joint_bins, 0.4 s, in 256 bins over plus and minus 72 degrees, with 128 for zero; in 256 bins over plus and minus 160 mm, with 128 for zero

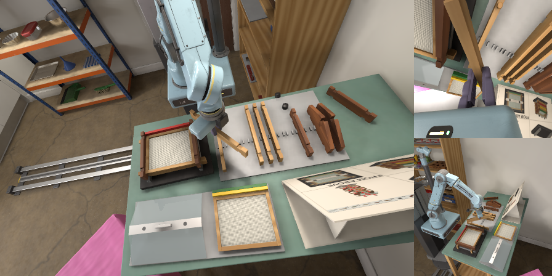R joints -21 22 -8 111 -9 55 -44, 495 111 146, 0 1 -100, -63 78 1, 11. Torso joints 497. Base. Camera 821 139 650, -51 -11 -86, 11 98 -19

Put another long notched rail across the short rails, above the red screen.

153 129 137 123 122 132 68 1 128 128 128 128
